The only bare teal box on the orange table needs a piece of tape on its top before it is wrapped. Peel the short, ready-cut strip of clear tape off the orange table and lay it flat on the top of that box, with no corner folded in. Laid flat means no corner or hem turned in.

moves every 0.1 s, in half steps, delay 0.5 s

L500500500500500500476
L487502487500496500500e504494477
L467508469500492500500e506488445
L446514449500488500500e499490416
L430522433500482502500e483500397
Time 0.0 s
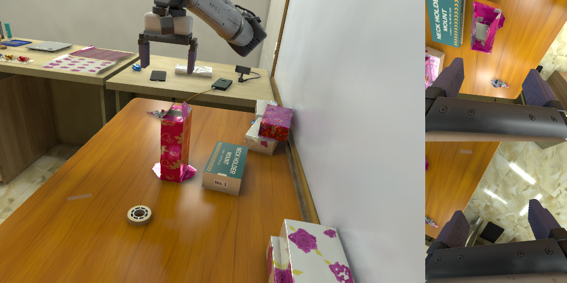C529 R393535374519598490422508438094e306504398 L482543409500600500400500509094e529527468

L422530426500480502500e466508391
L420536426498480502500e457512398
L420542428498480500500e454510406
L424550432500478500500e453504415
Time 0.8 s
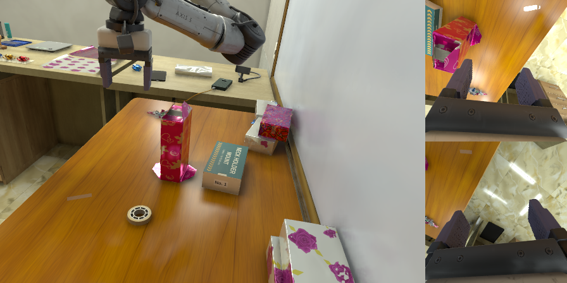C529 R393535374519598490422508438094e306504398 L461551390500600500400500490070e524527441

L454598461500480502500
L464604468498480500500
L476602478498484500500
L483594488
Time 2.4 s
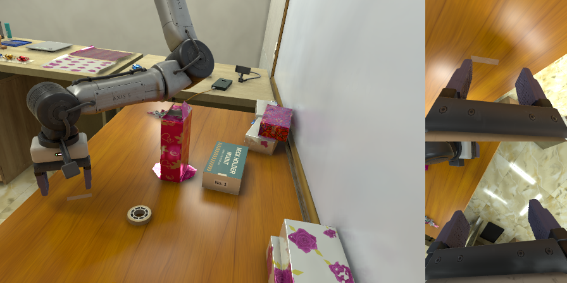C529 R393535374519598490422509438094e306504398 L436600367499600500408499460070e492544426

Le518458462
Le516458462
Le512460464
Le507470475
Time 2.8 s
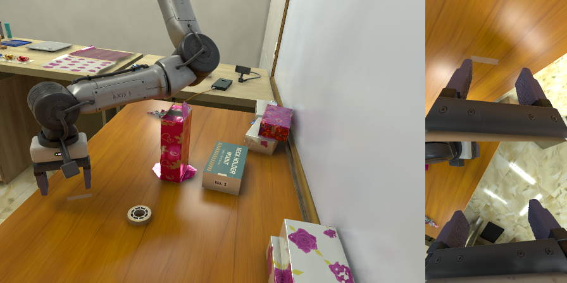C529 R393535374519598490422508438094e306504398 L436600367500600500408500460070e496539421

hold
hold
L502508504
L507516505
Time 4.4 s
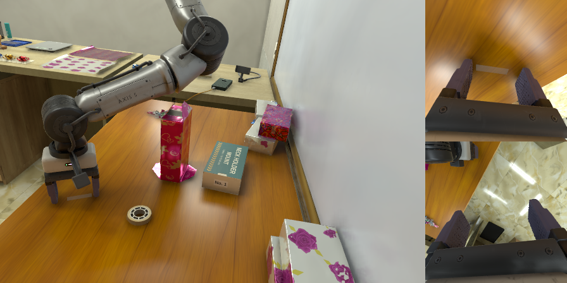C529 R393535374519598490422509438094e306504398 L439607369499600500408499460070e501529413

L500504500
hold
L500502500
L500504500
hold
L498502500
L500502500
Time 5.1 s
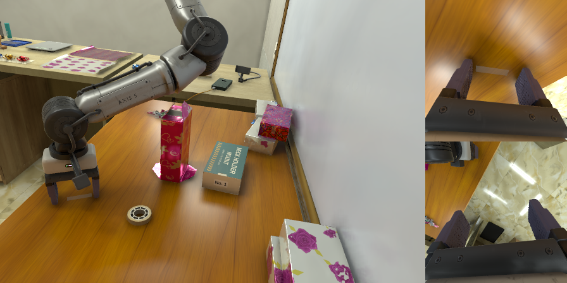C529 R393535374519598490422509438094e306504398 L439608369499600500408499460070e500530413

L500502500
L500504500
hold
L500500500
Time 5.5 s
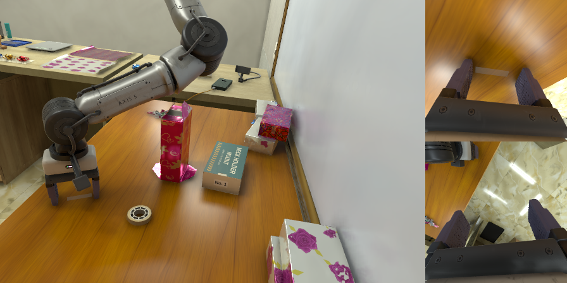C529 R393535374519598490422509438094e306504398 L439608369499600500408499460070e500530413

hold
hold
hold
hold
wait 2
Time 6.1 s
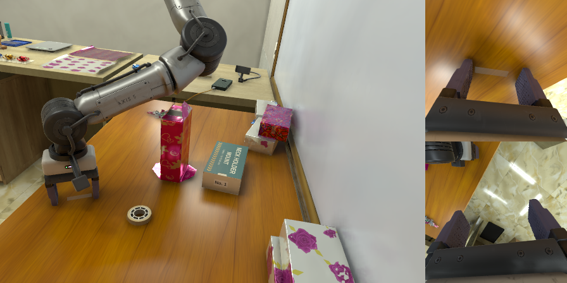C529 R393535374519598490422509438094e306504398 L439608369500600500408500460070e500530413

L500502500
L498502498
L496502498
L496502496
L494502497500500502500
L492502497
L492502497
hold
L492502497
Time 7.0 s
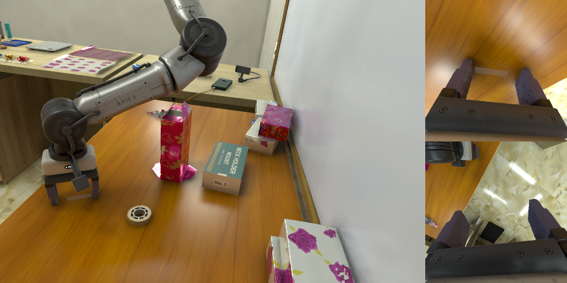C529 R394535374519598490422509438094e306504398 L439608369500600500408500460070e500530413

L489502495
L487502495
L487502495
hold
L492502497
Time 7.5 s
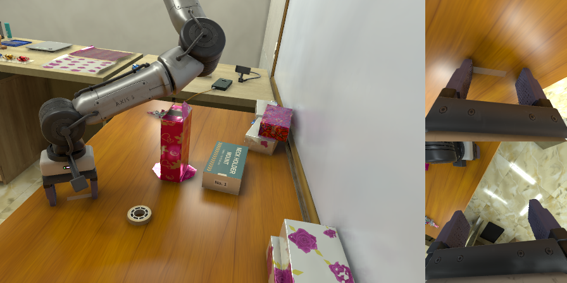C529 R394535374519598490422509438094e306504398 L438608368500600500409500460070e499530412

hold
hold
L494494499
L498490500498500502460
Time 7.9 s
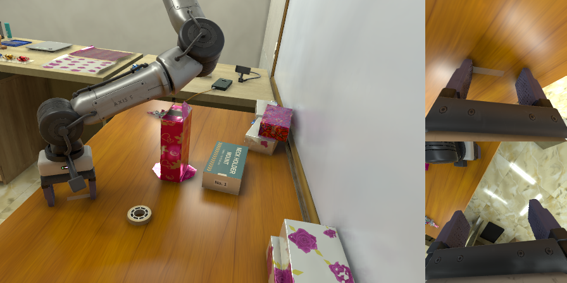C529 R394535374519598490422509438094e306504398 L437608368500600500408500460070e498530412

L517490506500500500460
L538496516500500500460
L544502519500500500460
L536506516500500500460
L517508508502500500467
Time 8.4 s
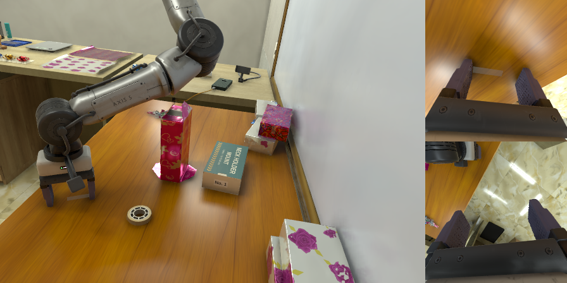C529 R394535374519598490422509438094e306504398 L437608368500600500408500460070e498530412

L504506502
L498504500500500500500
L500502500
hold
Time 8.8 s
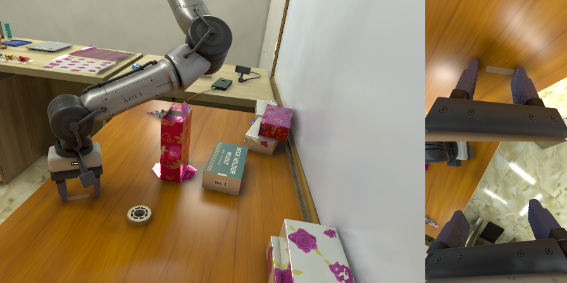C529 R394535374519598490422509438094e306504398 L444607371500600500408499460045e505529415

hold
hold
L502498500
L502496500
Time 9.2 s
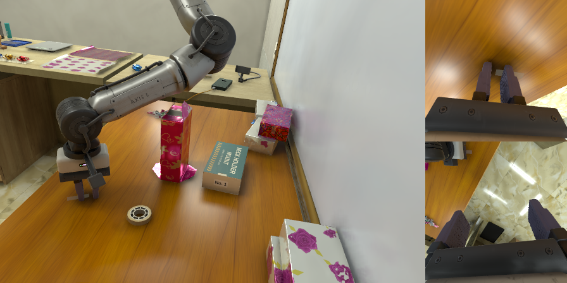C529 R393535374519598490422508438094e306504398 L445608371499600500408500460016e505529416

L500498500
L498502500
L498504500
hold
hold
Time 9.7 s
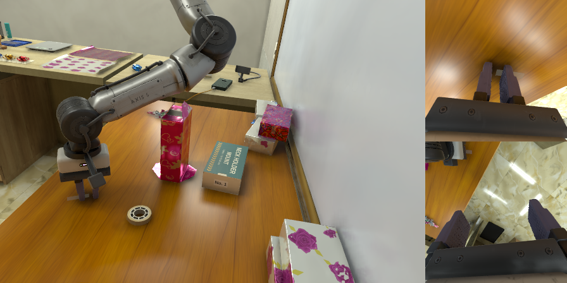C529 R393535374519598490422509438094e306504398 L445608371500600500408500460016e505529416

L502498500
L502496502
L502498500
L500502500
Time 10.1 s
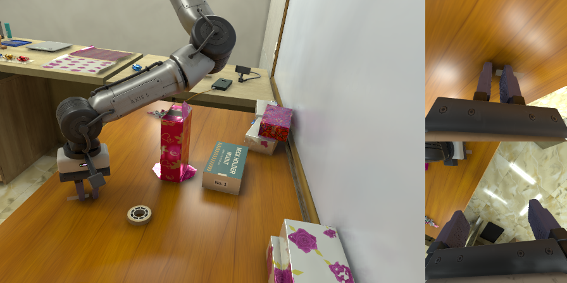C529 R393535374519598490422509438094e306504398 L445608371499600500408500460016e505529416

L498504500
hold
hold
L500500500500500500484
hold
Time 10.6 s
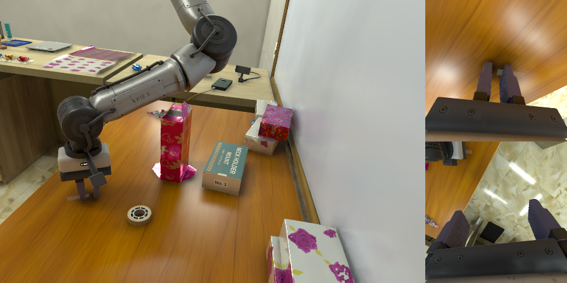C529 R393535374519598490422509438094e306504398 L445608371500600500408500460016e505529416

hold
hold
hold
hold
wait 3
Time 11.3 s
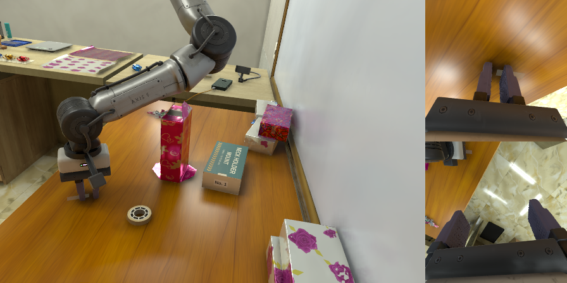C529 R393535374519598490422509438094e306504398 L445608371499600500408500460015e505529416

L500498500
L498496500
L498496498
L498496498
L496496498
L494494497
L494494497
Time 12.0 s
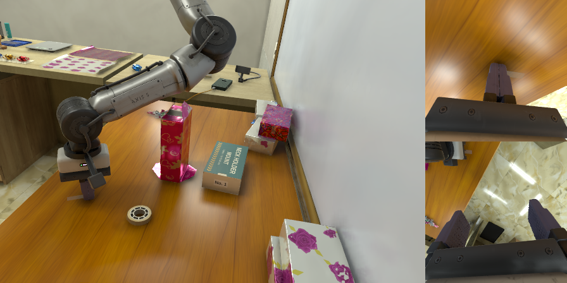C529 R393535374519598490422509438094e306504398 L445608371499600500408500460000e505529416

L494496499
L496498498
L496500498
L496500498
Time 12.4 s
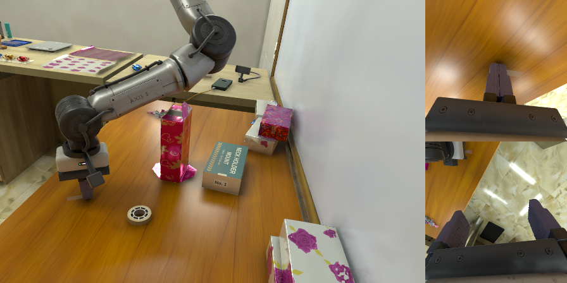C529 R393535374519598490422509438094e306504398 L444607371500600500408500460000e505529416

L496500498500500500516
hold
hold
hold
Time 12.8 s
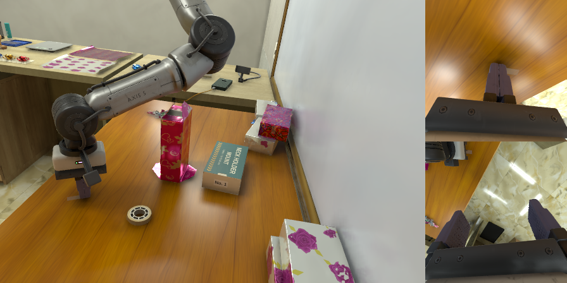C529 R393535374519598490422509438094e306504398 L443606371500600500408500460000e504529415

hold
hold
hold
L502502500
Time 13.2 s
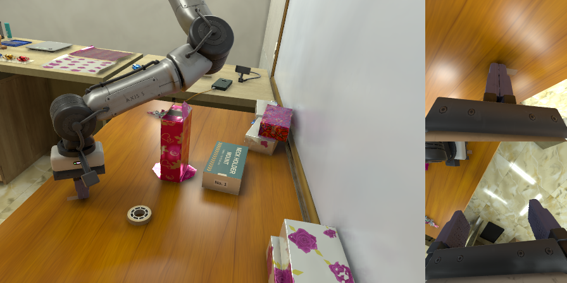C529 R393535374519598490422509438094e306504398 L442607370500600500408500460000e504529415

L504504502
L504506502
hold
L500502500
hold
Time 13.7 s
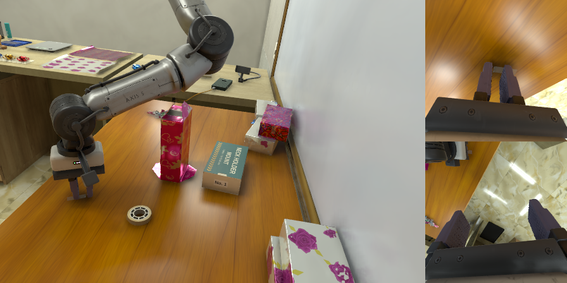C529 R393535374519598490422509438094e306504398 L442606370499600500408500460016e504529415

hold
L502502502
L506502501
L506504503
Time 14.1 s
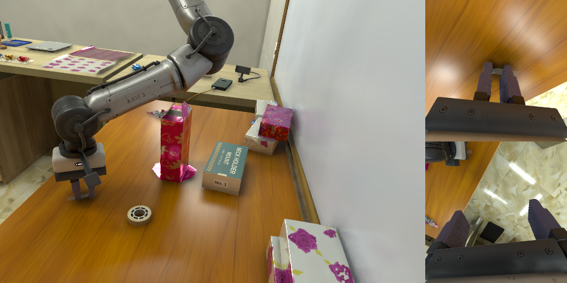C529 R393535374519598490422509438094e306504398 L443607371500600500408500460016e504529415

hold
hold
L500500500500500500484
hold
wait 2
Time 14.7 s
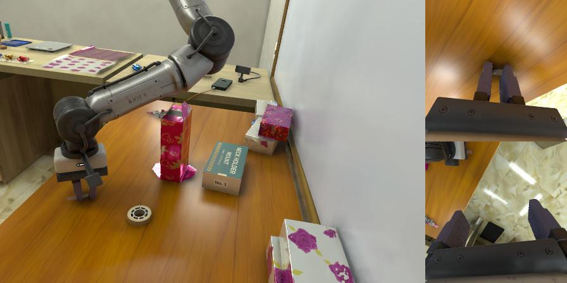C529 R393535374519598490422509438094e306504398 L444608371499600500408500460016e504529416

hold
hold
hold
hold
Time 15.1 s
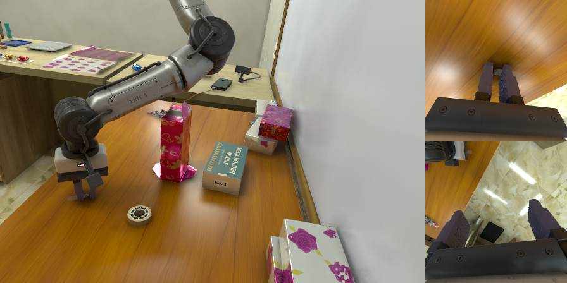C529 R393535374519598490422509438094e306504398 L444608371499600500408500460010e504529416

L498498498
L496494496
L491492495500502498500
L489490495499502494500
L492490497501504488500
L492490497500506484500
L492492497500506478500e473496473
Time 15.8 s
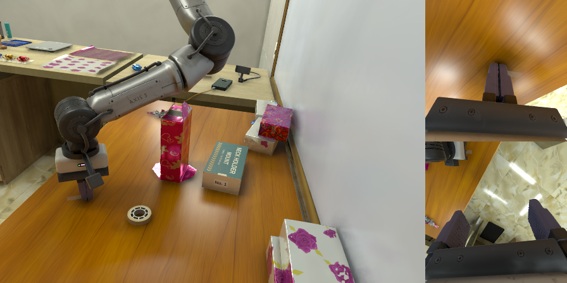C529 R393535374519598490422509438094e306504398 L444608371500600500408500460001e504529416

L492490497501508474500
L490490497501508470500
L490490497499508470500
L490492501499508470500
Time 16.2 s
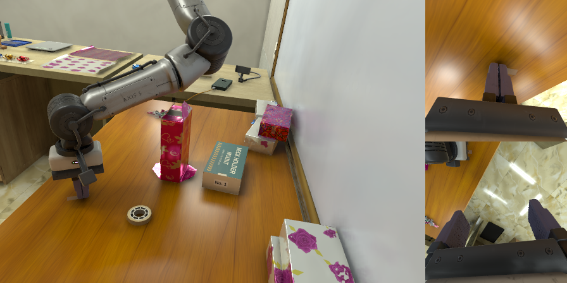C529 R393535374519598490422508438094e306504398 L442606370504600500408504461001e502529414

L490490499499508470500
L490490499497506468500
L490490499497506468500
L490492501497506470500
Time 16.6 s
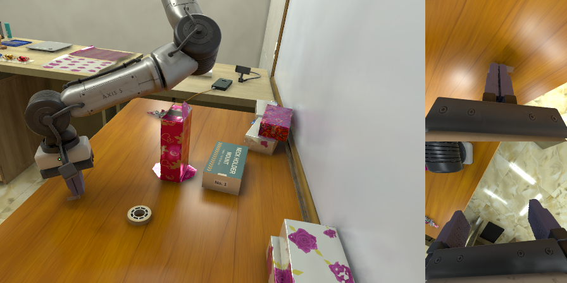C529 R393535374519598490422508438094e306504398 L440604370522598500408520466001e496529408

L492492503497504470500
L492492503495504470500
L492492501495504474500
L494494501496502484500
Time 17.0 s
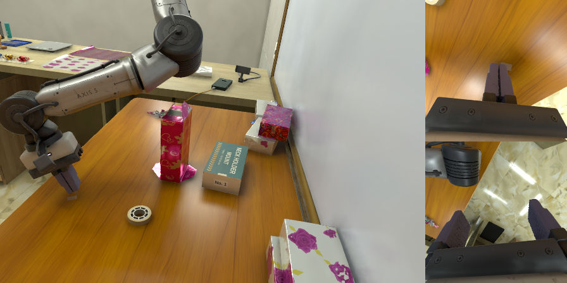C529 R393535374519598490422508438094e306504398 L438602369543590496413540471001e487529404

hold
L498498500
L498496498
L496496498
